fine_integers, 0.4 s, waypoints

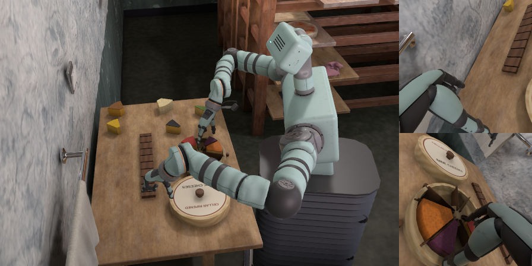R 417 -42 92, -1 0 -100, 60 80 0, 51, tips 13 -4 105, 13 83 105, 5 37 56. L 521 369 195, 0 0 -100, -98 18 0, 55, tips 13 6 104, 13 -85 105, 6 -37 62. Base. Camera 269 1187 1098, 11 -77 -62, -99 -13 -2
41688,-4188,9154,-9916,-29742,4,5126,1258,-404,10457,1252,8292,10526,536,3671,5577,52111,36940,19543,20168,-24077,-36,5462,1288,616,10433,1270,-8518,10511,555,-3694,6191,0,0,0

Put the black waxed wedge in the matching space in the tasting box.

47953,-8442,9660,-18038,-25735,-34,5561,1270,-706,10440,1264,8521,10513,535,3696,6177,52098,36948,19548,20171,-24079,-41,5485,1297,700,10451,1275,-8514,10518,556,-3675,6144,-1,5,-5
